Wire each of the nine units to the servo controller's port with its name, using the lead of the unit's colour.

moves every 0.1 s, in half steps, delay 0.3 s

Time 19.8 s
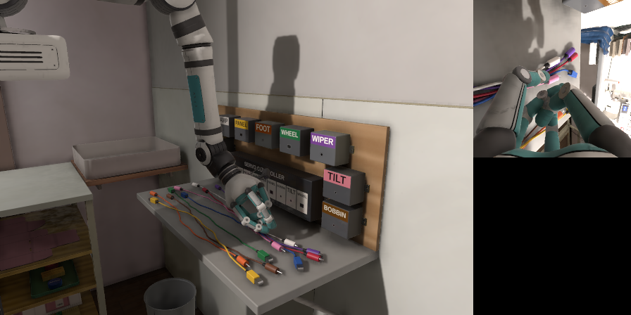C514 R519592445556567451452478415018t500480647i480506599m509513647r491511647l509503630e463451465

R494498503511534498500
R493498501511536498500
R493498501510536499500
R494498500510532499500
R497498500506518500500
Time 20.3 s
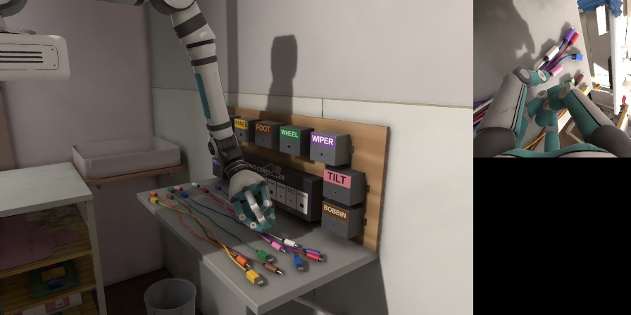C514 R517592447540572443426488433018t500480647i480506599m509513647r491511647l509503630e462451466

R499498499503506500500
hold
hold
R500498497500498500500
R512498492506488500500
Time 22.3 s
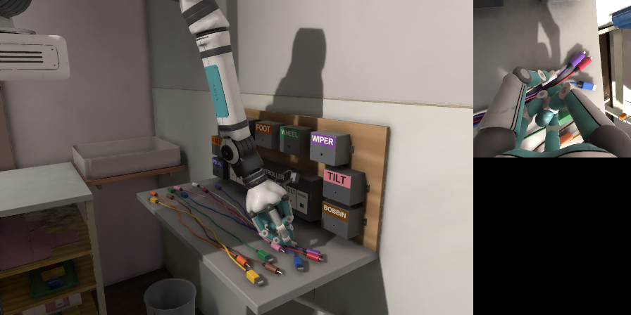C514 R529598438545586476447504415015t500480647i480506599m509513647r495509645l509503630e470447445

R488504492t500502498r486512507
Rt500504497r485512508
Rt500502499r484511508
Rt500500501r483511507
Rr482511507
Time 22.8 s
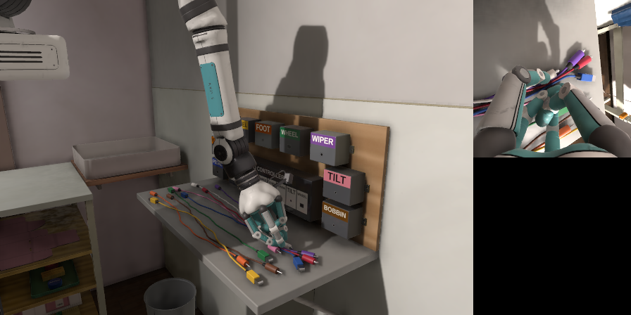C514 R525597436546586477448505415014t500482645i480506599m509513647r495509644l509503630e471445444

R494502497t500498501r482510507
R494492500t500499500
R491482505496500498500r484511507
R486476518486500494500r488511506
R482476527478500491500r498508503
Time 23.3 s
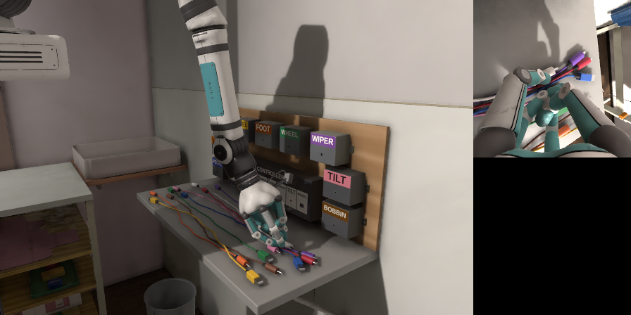C514 R525597435546586477448505415015t500482645i480506599m509513647r491509645l509503630e471444444

R483482532476500492500r509498498
R485492528480500493500t500499501r512493496
R488498522486500494500t500498502r510492496
R491500514490500495500r505494497
R495498507494500497500
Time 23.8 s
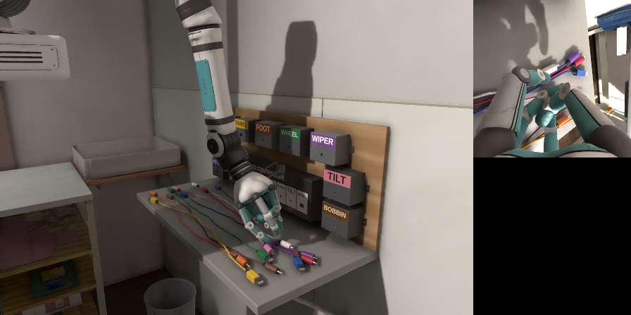C514 R522592440550580466448496415025t500482645i480506599m509513647r482520652l509503630e467443453

R497498500r501498499
hold
hold
hold
hold
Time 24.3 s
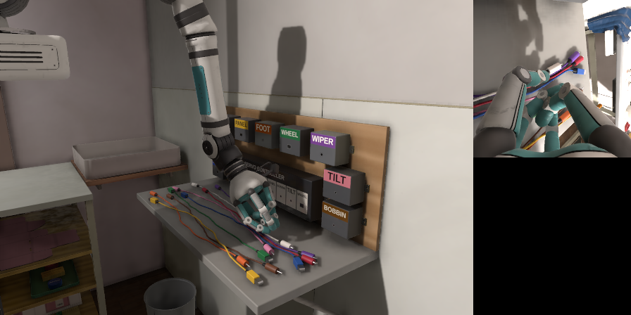C514 R520592444553575460448491415018t500480647i480506599m509513647r491511647l509503630e465446459

hold
R501500499
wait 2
R500498497
R513502491499510501500
R526508484497520503500
R532516482497526506500
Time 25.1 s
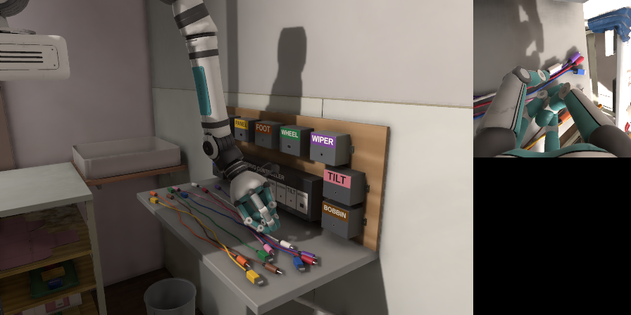C514 R521592444553575460448491415018t500480647i480506599m509513647r491511647l509503630e465446459

R529520484498524504500
R519520488499514501500
R507518493
R503512497
R501506499500500500500
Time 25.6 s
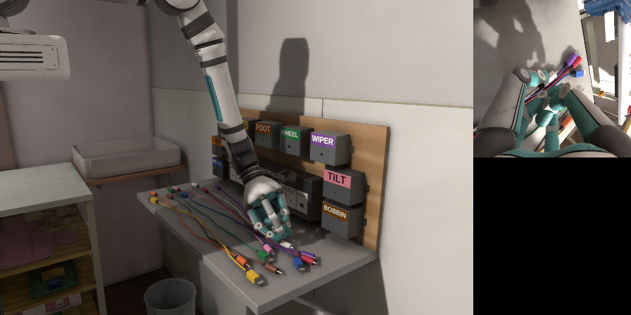C514 R527596440542575449434487426018t500480647i480506599m509513647r491511647l509503630e467452457

R499504499
R497504497
R496502496r500500499
R496500496
R497502497
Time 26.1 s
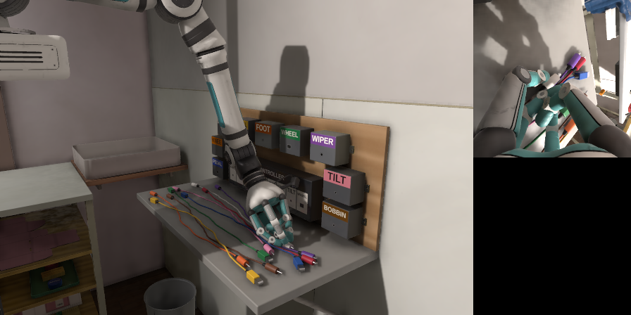C514 R528599440541575449433487427018t500480647i480506599m509513647r492511647l509503630e467457457

R500502500r500500501
hold
Rr499500501
hold
hold
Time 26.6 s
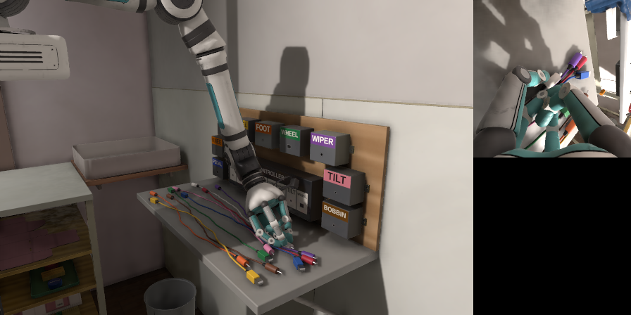C514 R528599440541575449433487427017t500480647i480506599m509513647r493511646l509503630e467458457

R501500499
R504500502
R504500502
R504500502
hold
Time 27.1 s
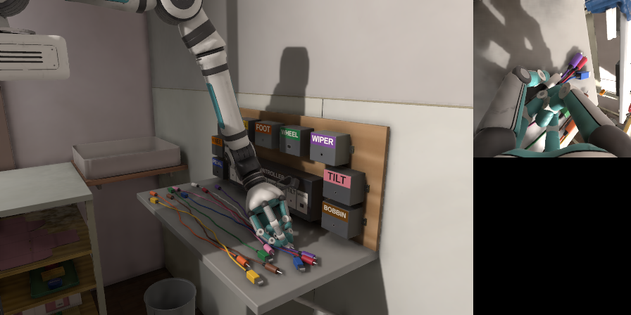C514 R528599440541575449433487427017t500480647i480506599m509513647r493512646l509503630e467458457

hold
hold
R500500500
R500502500
hold
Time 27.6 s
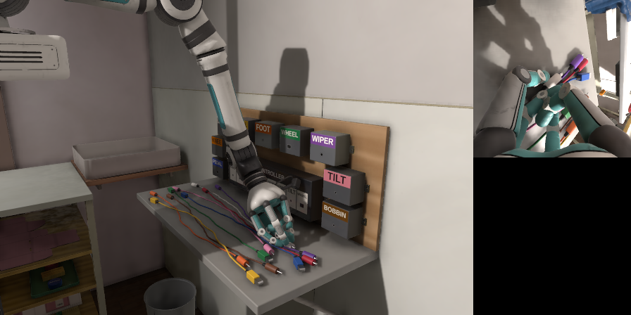C514 R529600440541575449433487427018t500480647i480506599m509513647r494512646l509503630e467458457

Rt500501499
Rt500501498
hold
Rt500499500
R500502497
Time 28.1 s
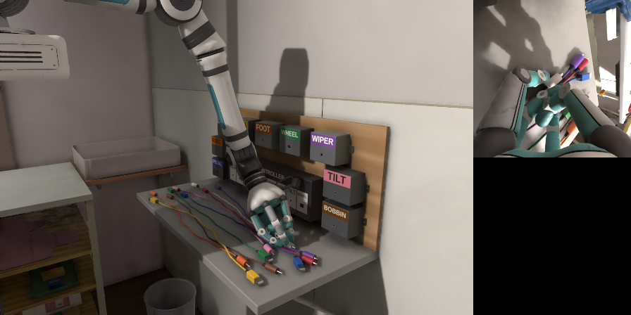C514 R529600440541575448433486427017t500481645i480506599m509513647r495512646l509503630e467458457

Rt500499502
hold
Rt500500501
Rt500501500
Rt500501499
Rt500502500r500494499
Rt500504502r503491496
Rt500505501r503491496
Rt500506500r502491495
Rt500507499r501490495
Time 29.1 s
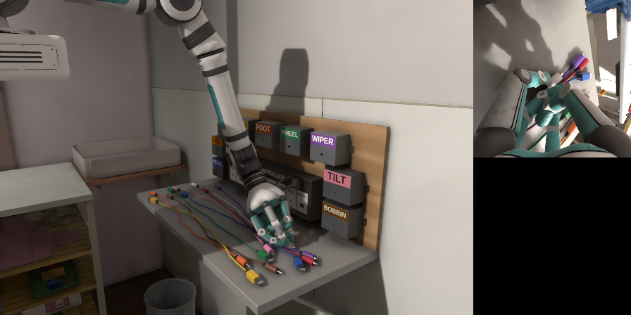C514 R528600440541575449433486427015t500482646i480506599m510513647r495511646l509503630e467459457

Rt500508498
hold
hold
hold
hold
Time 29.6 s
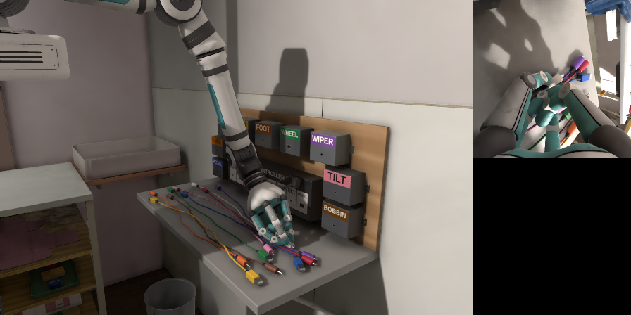C514 R529600441542575449433487427012t500486649i480506599m510513647r495510646l509503630e467458457

R497502494r502490495
R497500494
R497496494
R499492496
Rt500508497r503491495
hold
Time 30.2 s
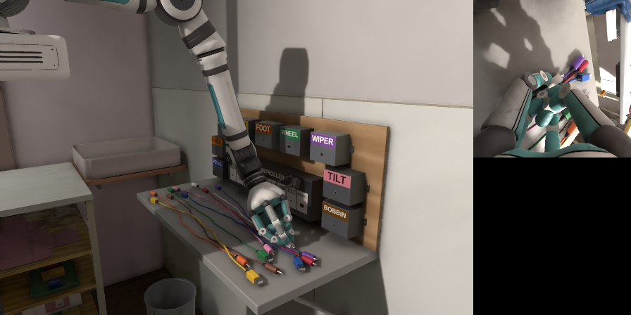C514 R529599440542575449433487427012t500485649i480506599m510513647r495510646l509503630e467458457

hold
hold
R497476500500496500500
R496452501500490500500
R494434505500480500500
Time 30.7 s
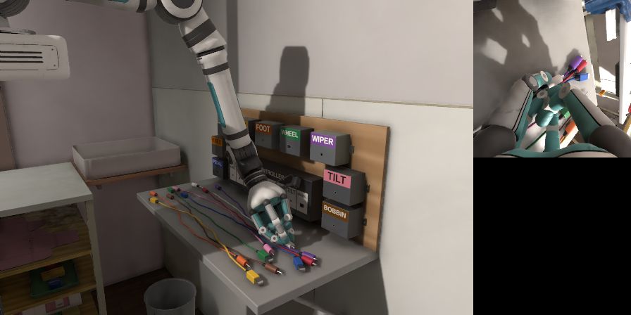C514 R529599440541575449433487427012t500486650i480506599m509513647r495510646l509503630e467457457

R488430508499470501500
R484430518499464501500
R478434526497464500500
R472440534497464500500
R470448541499464501500
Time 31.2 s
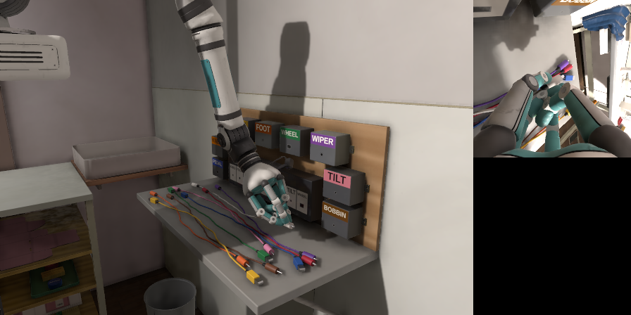C514 R527583443551575458451486414012t500486650i480506599m509513647r495510646l509503630e465439457

R467456547499464501500
R464464549499464501500
R461472552499464501500
R459480556499464501500
R461486558500462500500
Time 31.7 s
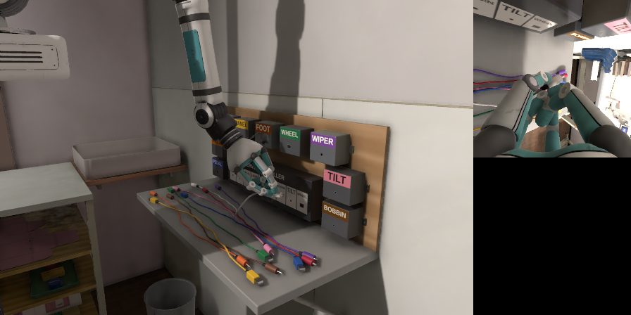C514 R519569456562575476483484403012t500486650i480506599m509513647r495510646l509503630e459423460

R461488558500462500500
R461494558499464501500
R459498559499464501500
R463502561499464501500
R468506559500464500500
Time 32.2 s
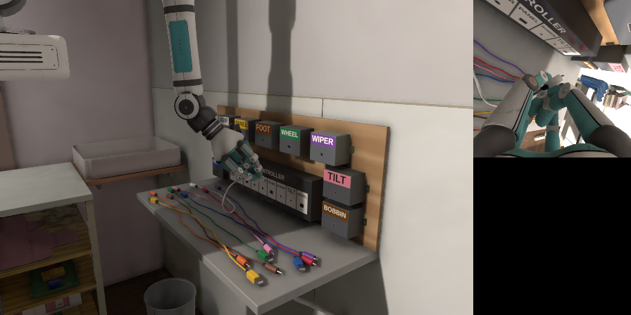C514 R509566473566575497517482403012t500486650i480506599m509513647r495510646l509503630e454418465

R472512561500462500500
R477520561499462501500
R485530560499462501500
R493538555499464501500
R502544544500466500500
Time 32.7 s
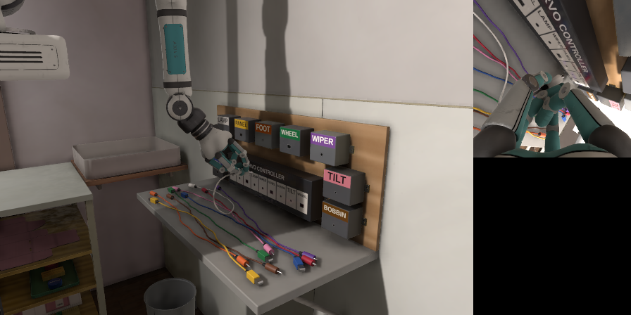C514 R501568489563575517546481413012t500486650i480506599m509513647r495510646l509503630e451419470

R510544534500468500500
R515540522500474500500
R513534515501480501500
R511524509501488501500
R508516503
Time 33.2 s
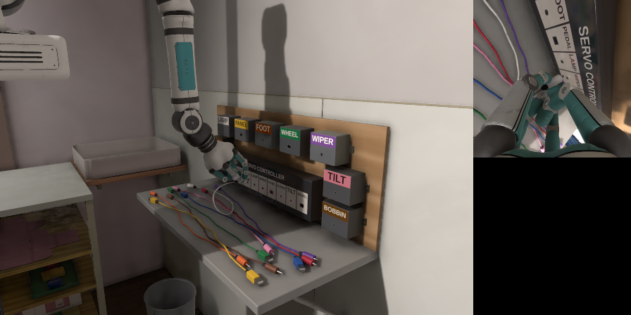C514 R502581503554576535572479433012t500486650i480506599m509513647r495510646l509503630e455432472

R503508500500500500500
hold
hold
R500496497
hold
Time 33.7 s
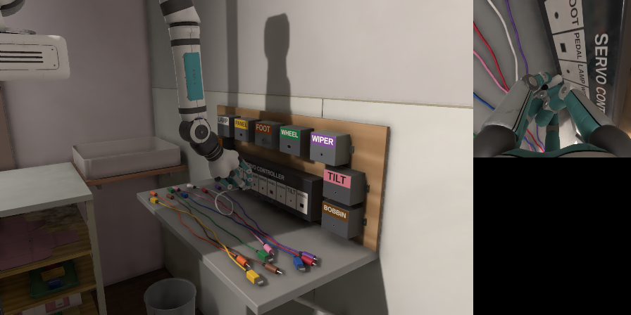C514 R503585505552576538575480437012t500486650i480506599m509513647r495510646l509503630e457437471

hold
R507496505498494504500
R514492509495490507500
R514494506497494506500
R508500500498498504500
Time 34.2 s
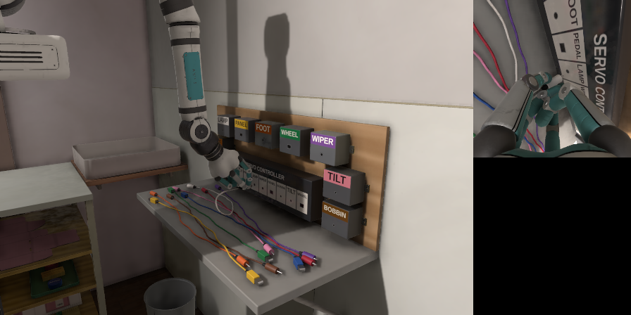C514 R503585505552577538575480437012t500486650i480506599m509513647r495510646l509503630e457436471

R506502497
R506502497501498499500
R503500497503496494500
R504498499505494493500
R507498502501498499500
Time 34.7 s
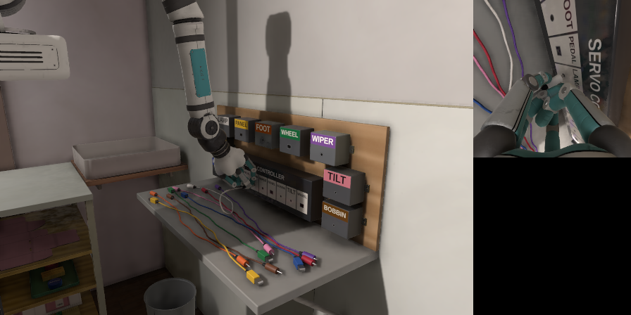C514 R506585507547580538579482441012t500486650i480506599m509513647r495510646l509503630e458435470

R510496505498506504500
R508494506498506504500
R507496505499502501500
hold
hold
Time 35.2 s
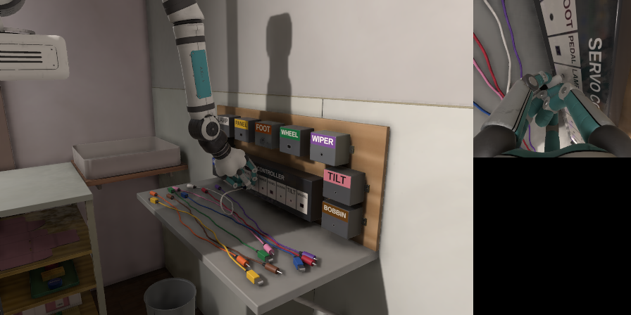C514 R507585507547579539579482441012t500485650i480506599m509513647r494509646l509503630e458436470

R510496502
R514496503
R517496506
R514498506
R513496505
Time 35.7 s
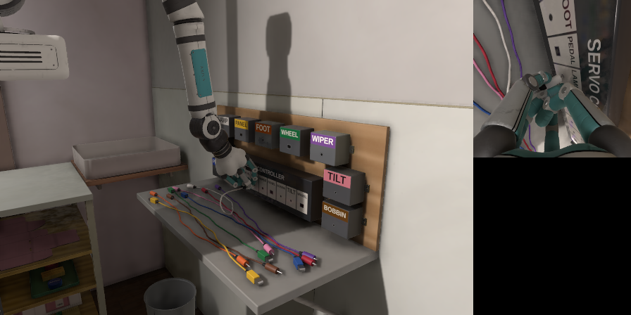C514 R508585507547580538579482442012t500485650i480506599m509513647r493508645l509503630e458436470

hold
hold
R503494500
R496494498
hold
R499498499
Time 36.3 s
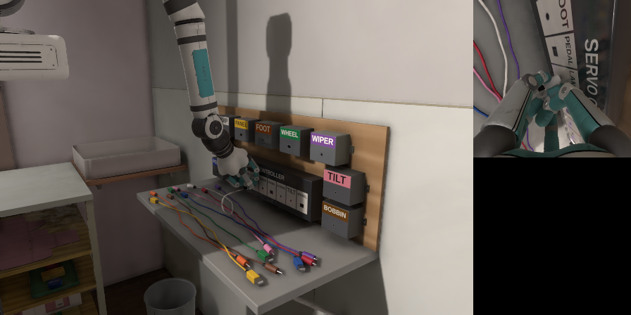C514 R508585507546580538579482442012t500485650i480506599m509513647r492507645l509503630e458436469

hold
hold
Rt500493501m503503500r498503500
hold
Rt500493501r498503500
Rt500493501m501502500r498503500
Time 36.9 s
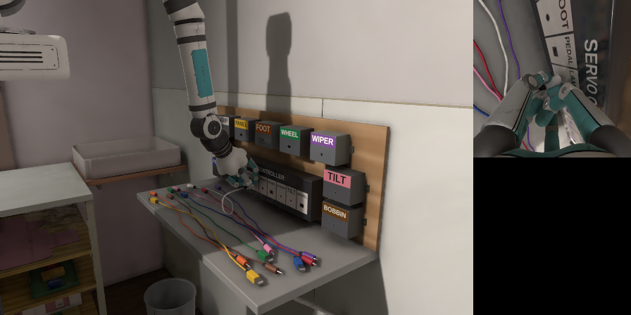C514 R508585507547579538579482441012t500485650i480506599m509513647r493508646l509503630e458436470

Rt500493501m502503500r498503500
Rt500495500m503503500r498503500
Rt500502498r498503500
Rt500503498m504503501r498504500
Rt500502499m504503502r498503500
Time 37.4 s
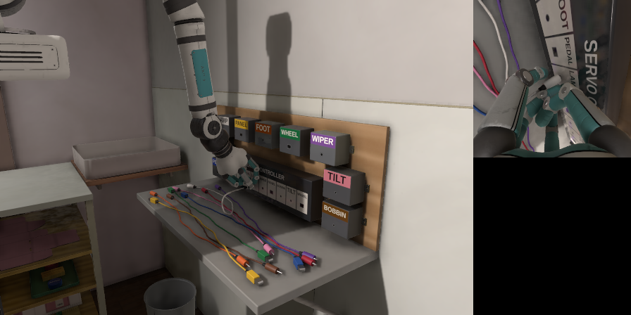C514 R508585508547579538579482441025t500474652i480506599m511516646r490512645l509503630e458436470

hold
Rm503501502
Rm502500502
R501498499501502501500t500499501m501499501
R500500500504514504500
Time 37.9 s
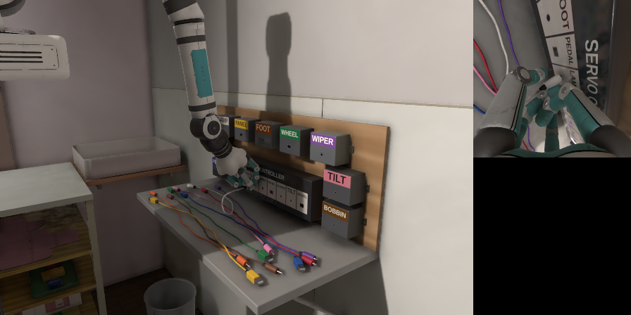C514 R508585507547579538579482441028t500476650i480506599m512517646r488517645l509503630e458436470

R497504500508528509500
R494506500512534510500
R494504500514534512500t500503498m500501500r500500501
R494504500511534512500t500506497
R496504501509532510500t500505497m499501500
R497502500508520506500t500504498
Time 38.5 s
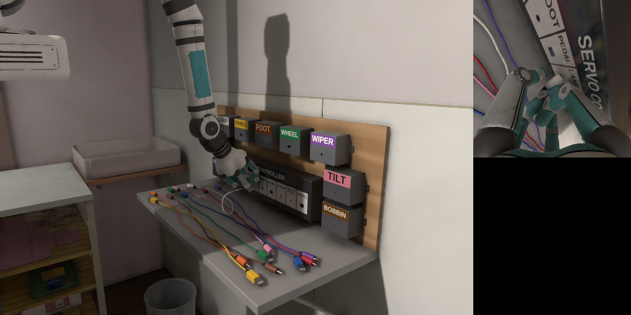C514 R508586508549580535568489428028t500475651i480506599m513515647r487517645l509503630e457437472

hold
Rt500501499
Rt500501499r501500500
hold
hold
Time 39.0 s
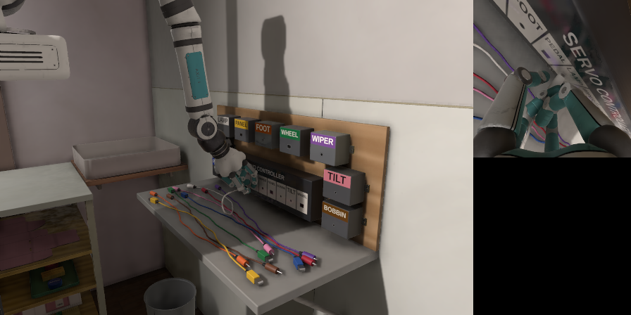C514 R507587508550581530551500414024t500481648i480506599m512517647r487517646l509503630e455437474

Rt500505500m498497500r502497500
Rt500511495r504494497
Rt500511494
Rt500512493m498497500r504494497
Rt500511493r504494497
Rt500511493
Rm498497500r504493496
